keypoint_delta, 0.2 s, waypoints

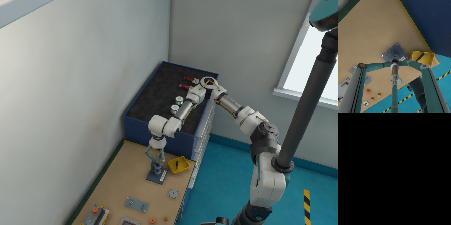R -18 1201 880, 0 100 0, 100 0 4, 21, tips 0 -17 199, 16 9 199, -14 9 199. Camera 1340, 3 69 73, 100 -4 0

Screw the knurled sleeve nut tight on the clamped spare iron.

R500500501519500515481500483t500506498i489495496m510492496
